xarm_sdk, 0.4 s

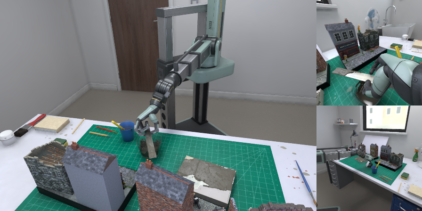R 451 -659 842, 59 -19 -79, -31 -95 0, 12, tips 19 28 106, 17 65 108, 6 45 63, -10 43 56. Camera 1127 -962 1413, -77 41 -50, 50 87 -5
arm.set_servo_cartesian([451.2, -658.5, 841.6, -179.8, -38.3, -18.4])
arm.set_gripper_position(105)
arm.move_thumb(18.6, 28.1, 106.5)
arm.move_index(17.4, 64.5, 108.4)
arm.move_middle(6.3, 45.5, 62.6)
arm.move_ring(-9.8, 43.4, 55.6)

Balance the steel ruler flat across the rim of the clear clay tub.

arm.set_servo_cartesian([451.0, -658.4, 836.1, -180.1, -37.3, -18.2])
arm.set_gripper_position(0)
arm.move_thumb(18.0, 32.8, 103.2)
arm.move_index(18.6, 57.4, 105.1)
arm.move_middle(6.3, 45.5, 62.5)
arm.move_ring(-9.9, 43.4, 55.4)
